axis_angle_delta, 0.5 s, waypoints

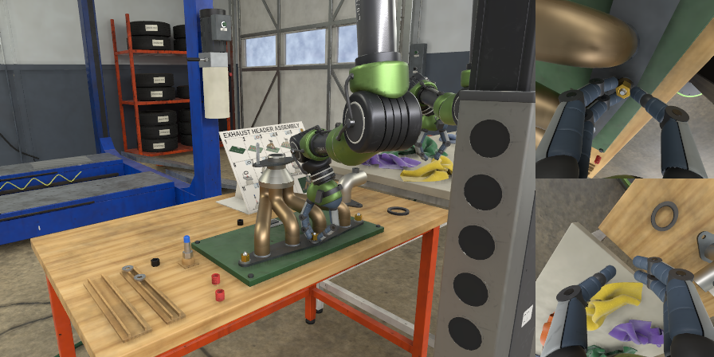R 288 -430 182, 0 -1 -100, 64 77 0, 23, tips 0 -21 145, 12 19 146, -12 20 147. L 284 117 49, 19 8 -98, -91 -35 -21, 13, tips 0 16 145, 12 -17 147, -12 -11 148. Base. Camera -403 813 453, 76 -60 -25, -62 -78 -1

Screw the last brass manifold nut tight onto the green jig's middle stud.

right position: 0.0 0.0 0.0; rotation: 0.28 0.96 0.05 0.1; thumb: 0.0 0.0 -0.1; index: 0.0 0.0 0.0; middle: 0.0 0.0 0.0
left position: 0.2 0.3 0.0; rotation: -0.01 0.00 -1.00 66.1; gripper: 0.0; thumb: 0.0 -1.6 -0.6; index: 0.0 1.4 -0.5; middle: 0.0 1.4 -0.7
base: 0.0 0.0 0.0
